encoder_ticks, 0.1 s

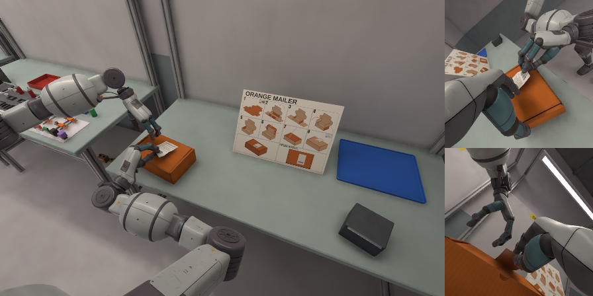R joints 78 16 -88 112 -54 -100 80, 686 113 128, 89 -16 -42, 42 -2 91, 0, tips 22 47 153, 30 64 154, 6 62 154. L joints 103 46 -69 84 105 -81 -62, 773 218 136, 3 9 -100, 11 99 10, 80, tips 21 -8 154, 30 -108 155, 6 -108 154. Torso joints 407. Base. Camera 221 -422 772, 64 30 -71, 39 -92 -3
2936,2235,1051,3322,1433,913,2954,0,22,47,153,30,64,154,6,62,154,3218,2575,1263,3009,3240,1126,1341,80,21,-8,154,30,-108,155,6,-108,154,407,0,0,2048

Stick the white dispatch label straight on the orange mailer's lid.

2925,2233,1040,3312,1421,911,2966,0,21,54,150,30,61,152,6,58,152,3213,2562,1257,3029,3228,1144,1368,80,21,-8,154,30,-108,155,6,-108,154,407,0,0,2048
